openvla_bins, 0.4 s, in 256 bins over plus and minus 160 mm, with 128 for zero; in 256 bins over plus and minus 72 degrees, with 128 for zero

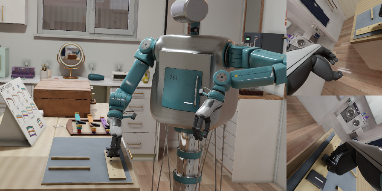R -125 229 1594, -24 96 12, 14 15 -98, 19, tips 15 29 124, 24 63 125, 6 64 125. L 217 147 1454, -5 99 15, 59 -9 81, 34, tips 15 -22 124, 23 -72 125, 7 -72 125. Base. Camera 530, 5 -99 -15

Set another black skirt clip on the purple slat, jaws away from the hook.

129 112 126 128 128 128 12 128 128 128 128 128 128 128 128 128 128 128 128 128 128 128 91 128 128 128 128 128 128 128 128 128 128 128 128
